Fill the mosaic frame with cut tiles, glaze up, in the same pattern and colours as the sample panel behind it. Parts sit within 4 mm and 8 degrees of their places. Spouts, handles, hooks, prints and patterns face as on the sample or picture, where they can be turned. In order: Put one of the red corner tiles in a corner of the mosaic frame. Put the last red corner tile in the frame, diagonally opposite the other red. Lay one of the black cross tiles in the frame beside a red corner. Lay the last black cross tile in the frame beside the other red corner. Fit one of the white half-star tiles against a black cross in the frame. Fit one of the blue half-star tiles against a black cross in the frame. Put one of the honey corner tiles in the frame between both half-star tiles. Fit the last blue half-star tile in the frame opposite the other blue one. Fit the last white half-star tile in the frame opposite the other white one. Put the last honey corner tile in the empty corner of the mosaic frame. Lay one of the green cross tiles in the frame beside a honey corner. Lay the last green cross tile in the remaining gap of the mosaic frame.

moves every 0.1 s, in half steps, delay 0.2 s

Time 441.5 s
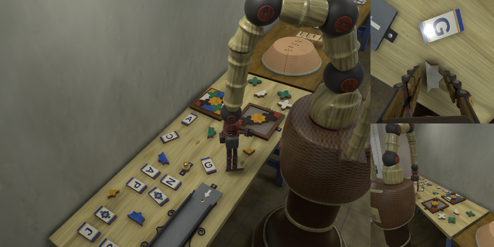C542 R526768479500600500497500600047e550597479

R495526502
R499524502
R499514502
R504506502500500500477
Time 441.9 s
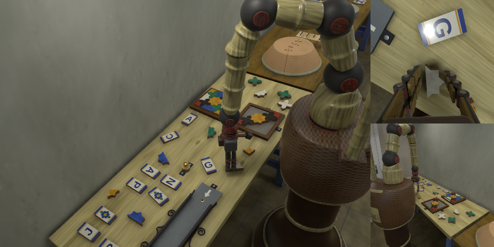C542 R525773479501600500497500600047e547601479

R502500501
hold
hold
hold
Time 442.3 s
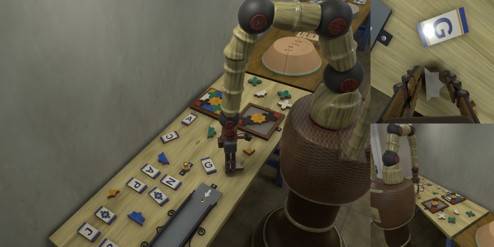C542 R524774479501600500497500600047e546603479

hold
hold
hold
hold
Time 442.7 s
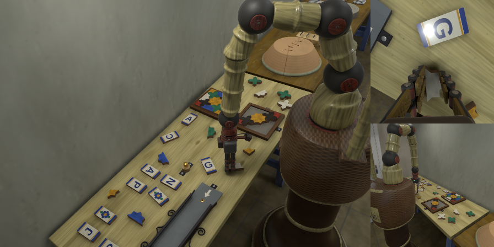C542 R524774479501600500497500600028e546603479

R504498502499500502494
R504494502
R504484502
R504468502500498500500
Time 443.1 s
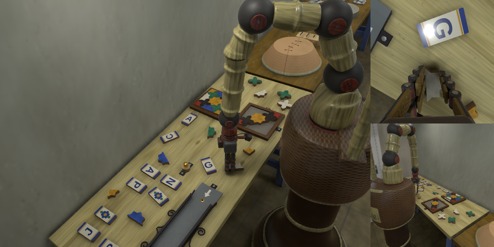C542 R524774479500600500497500600028e546603479

R510446507500492500500
R521430520500484500500
R543430546500476500500
R563442568501470498500
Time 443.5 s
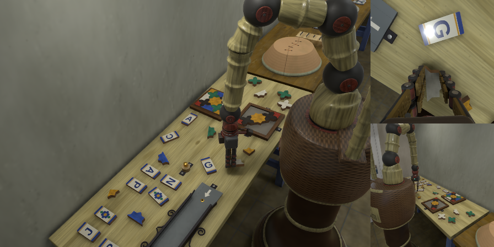C542 R525766480500600500493500600028e550598479

R576464582501468498500
R580484587501466498500
R584496589501466498500
R584498589501468498500
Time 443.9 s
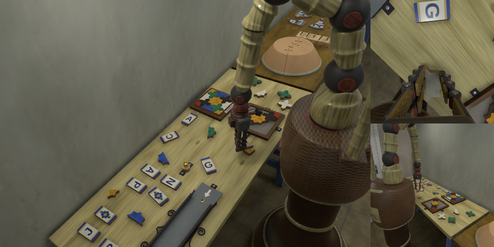C542 R539756495499600500471500596028e562586488

R584498589501468498500
R584498589500466500500
R584498589500466500500
R584500589500466500500
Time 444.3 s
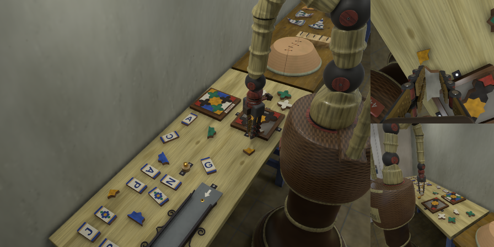C542 R556756514500600500449500586028e570584504

R582510588500466500500
R576520582498468499500
R558530568500474500500
R541534550503478499500
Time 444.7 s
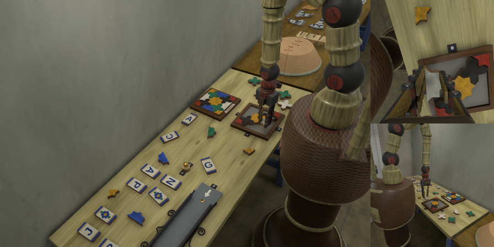C542 R574758532500600500429500570028e577585525

R521528525503486499500
R507516508503492499500
Re528518454
R500500500
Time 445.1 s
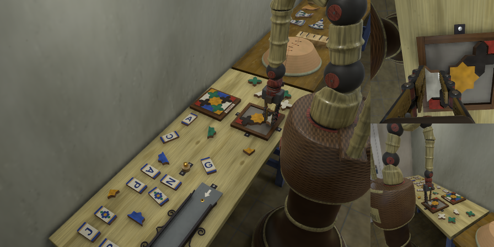C542 R582765541500600499420500560028e586592534

Re520508468
Re517508468
Re518506467
Re518506467
